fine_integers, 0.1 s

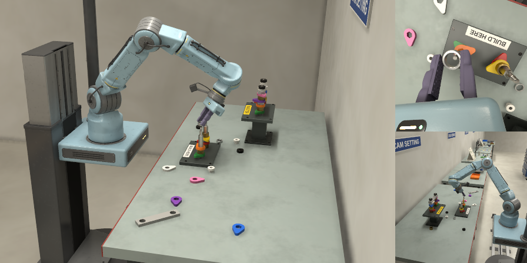R 486 -124 162, -49 -29 -82, -51 86 0, 25. Base. Camera 790 -1773 783, -17 91 -37, 98 20 2
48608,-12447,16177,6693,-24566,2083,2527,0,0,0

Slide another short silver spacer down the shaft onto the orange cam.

48601,-12306,15478,6689,-24572,2085,1562,1,2,0
